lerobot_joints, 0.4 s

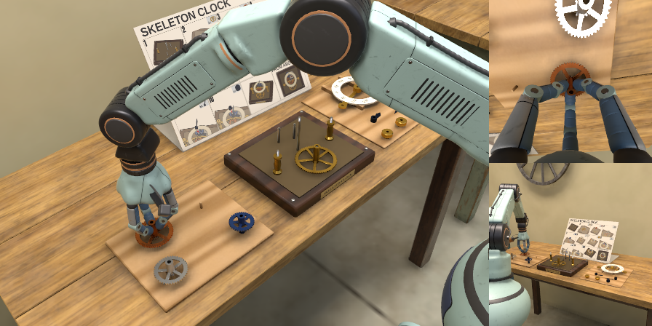R joints -18 48 71 -4 52 -15, 572 191 50, 1 0 -100, 82 57 1, 8, tips 0 -12 146, 11 6 147, -10 5 147. Torso joints 249. Base. Camera 60 620 758, 42 -62 -66, -84 -54 -3
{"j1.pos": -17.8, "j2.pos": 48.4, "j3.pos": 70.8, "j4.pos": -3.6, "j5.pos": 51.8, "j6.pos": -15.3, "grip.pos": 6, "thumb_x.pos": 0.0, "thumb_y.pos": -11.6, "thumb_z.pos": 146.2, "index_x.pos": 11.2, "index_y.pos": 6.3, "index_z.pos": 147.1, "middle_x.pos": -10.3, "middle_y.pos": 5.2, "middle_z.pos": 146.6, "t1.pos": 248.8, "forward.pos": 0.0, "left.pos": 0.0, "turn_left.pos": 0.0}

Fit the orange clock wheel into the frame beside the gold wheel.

{"j1.pos": -17.8, "j2.pos": 47.3, "j3.pos": 70.8, "j4.pos": -3.6, "j5.pos": 52.8, "j6.pos": -15.3, "grip.pos": 0, "thumb_x.pos": 0.0, "thumb_y.pos": -2.0, "thumb_z.pos": 141.6, "index_x.pos": -2.5, "index_y.pos": -1.4, "index_z.pos": 139.3, "middle_x.pos": 1.6, "middle_y.pos": -0.6, "middle_z.pos": 139.6, "t1.pos": 248.8, "forward.pos": -0.1, "left.pos": 0.0, "turn_left.pos": 0.0}
